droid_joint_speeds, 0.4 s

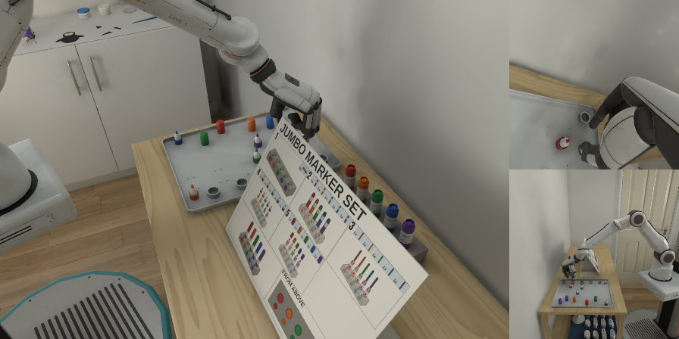R joints 15 36 91 -55 33 56, 728 -247 87, -6 -6 -100, 72 -70 0, 15, tips 22 38 175, 23 88 176, 9 61 104, -14 57 92, -30 55 84. Torso joints 496. Base. Camera 130 -900 715, 44 63 -64, 79 -61 -6

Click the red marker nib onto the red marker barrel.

[-0.04, -0.02, 0.08, -0.01, -0.11, 0.19, 0.86, -0.003, -0.008, 0.002, -0.004, 0.020, 0.005, 0.000, 0.000, 0.004, 0.000, 0.000, 0.004, 0.000, 0.000, 0.000, 0.000, 0.000, 0.000, 0.000]
